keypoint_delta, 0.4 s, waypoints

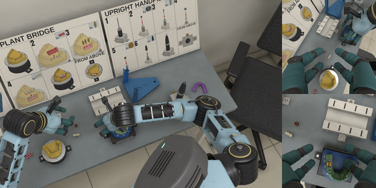R -50 1170 496, -24 92 30, 78 0 62, 59, tips 19 -38 120, 19 38 120, -19 38 120, -19 -38 120. L -200 1032 444, 38 82 43, 75 0 -66, 24, tips 19 20 131, 19 -20 131, -19 -20 131, -19 20 131. Base. Camera 2032, 5 88 47, 100 -6 0

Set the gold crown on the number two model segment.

R527442465484490512491490517t500500500i500499500m500500501r500500500 L500500500497500503504500497t500500500i500500500m500500500r500500500 B500500500
